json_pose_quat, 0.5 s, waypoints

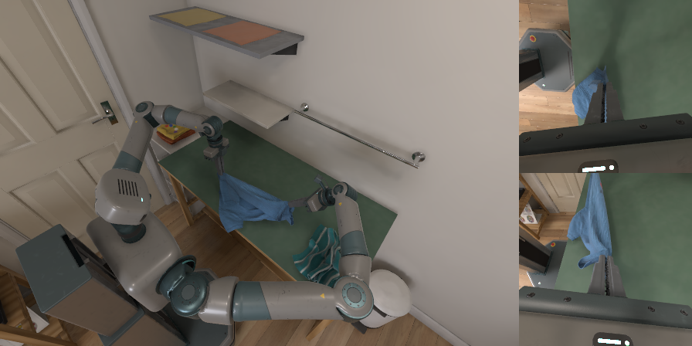R 594 -218 161, -15 68 -72, 98 0 -20, 3. L 513 157 160, -3 -9 -100, 98 21 -5, 5. Base. Camera 44 -499 995, 52 45 -73, 67 -75 2
{"right": {"position": [0.594, -0.218, 0.161], "rotation": [0.324, -0.681, -0.628, -0.189], "gripper": 0.003}, "left": {"position": [0.513, 0.157, 0.160], "rotation": [0.017, 0.629, 0.776, -0.047], "gripper": 0.005}, "base": [0.000, 0.000, 0.000]}

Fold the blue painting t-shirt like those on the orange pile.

{"right": {"position": [0.652, -0.210, 0.119], "rotation": [0.322, -0.728, -0.584, -0.160], "gripper": 0.001}, "left": {"position": [0.571, 0.166, 0.117], "rotation": [0.014, 0.628, 0.776, -0.053], "gripper": 0.006}, "base": [0.000, 0.000, -0.001]}
